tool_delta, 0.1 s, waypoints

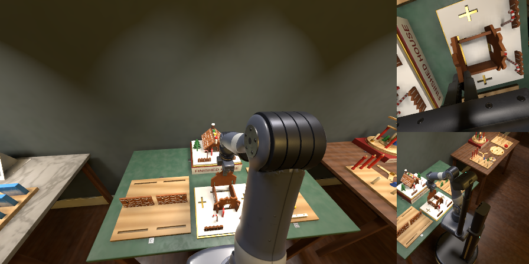R 138 580 437, 3 100 0, 8 0 -100, 8. Base. Camera 782, 0 59 81, 100 0 0

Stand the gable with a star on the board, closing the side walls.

R499499517500500500497 B500500500
